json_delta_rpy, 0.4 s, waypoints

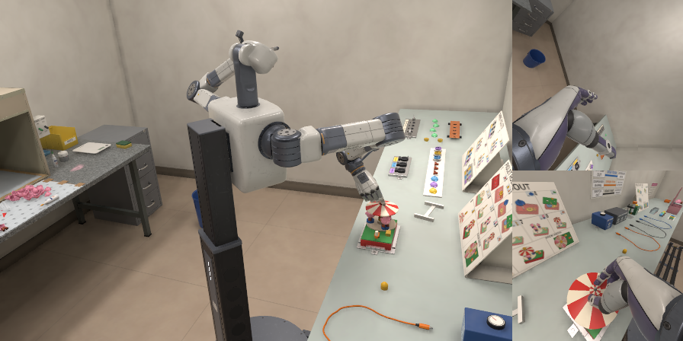R 502 -169 147, 45 -22 -87, -43 -91 1, 10, tips 15 29 124, 15 63 126, 7 45 63, -10 43 56, -22 41 51. L 376 445 662, 99 10 3, 8 -93 36, 96, tips 15 12 123, 21 -106 124, 4 -106 125, -13 -107 122, -28 -104 102. Base. Camera -532 -1302 990, 37 83 -42, 89 -44 -8

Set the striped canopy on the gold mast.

{"right": {"position": {"x": -0.1, "y": 0.0, "z": -1.2}, "rotation": {"roll": 0.1, "pitch": 0.2, "yaw": 0.0}, "grip": 0.22, "thumb": {"thumb_x": 0.1, "thumb_y": -7.6, "thumb_z": 0.0}, "index": {"index_x": 0.1, "index_y": 8.6, "index_z": 0.0}, "middle": {"middle_x": 0.0, "middle_y": 0.0, "middle_z": 2.0}, "ring": {"ring_x": 0.0, "ring_y": -2.0, "ring_z": 4.0}, "little": {"little_x": 0.0, "little_y": 0.0, "little_z": 3.0}}, "left": {"position": {"x": 0.6, "y": -0.2, "z": -0.1}}, "base": {"forward": 0.2, "left": 0.1, "turn_left": 0.0}}
